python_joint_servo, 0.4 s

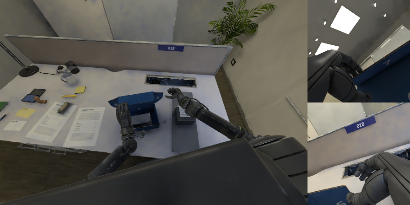R joints -5 48 -25 121 -8 -34 125, 495 -198 951, 54 70 -47, 79 -61 0, 33, tips 13 17 104, 18 62 105, 3 63 105, -10 63 102, -23 65 92. L joints -2 23 -53 104 -107 -59 118, 448 60 959, 96 -8 -26, -27 -10 -96, 39, tips 12 -13 105, 18 -65 105, 3 -65 105, -11 -66 102, -23 -68 92. Torso joints 801. Base. Camera 121 -18 1459, 54 -13 -83, -23 -97 0
right.servo_j([-0.086, 0.845, -0.433, 2.103, -0.140, -0.590, 2.184])
right.gripper.move(0.033)
right.move_thumb(0.013, 0.017, 0.104)
right.move_index(0.018, 0.062, 0.105)
right.move_middle(0.003, 0.063, 0.105)
right.move_ring(-0.010, 0.063, 0.102)
right.move_little(-0.023, 0.065, 0.092)
left.servo_j([-0.027, 0.397, -0.926, 1.808, -1.874, -1.038, 2.065])
left.gripper.move(0.039)
left.move_thumb(0.012, -0.013, 0.105)
left.move_index(0.018, -0.065, 0.105)
left.move_middle(0.003, -0.065, 0.105)
left.move_ring(-0.011, -0.066, 0.102)
left.move_little(-0.023, -0.068, 0.092)
torso.move(0.801)
base.move(0.000, 0.000, 0.000)

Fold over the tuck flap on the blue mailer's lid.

right.servo_j([-0.084, 0.844, -0.434, 2.102, -0.140, -0.591, 2.184])
right.move_thumb(0.013, 0.016, 0.104)
left.servo_j([-0.158, 0.575, -0.816, 2.045, -1.573, -0.950, 2.173])
left.move_thumb(0.012, -0.013, 0.104)
left.move_index(0.018, -0.066, 0.106)
left.move_middle(0.003, -0.063, 0.105)
left.move_ring(-0.010, -0.067, 0.102)
left.move_little(-0.023, -0.069, 0.092)
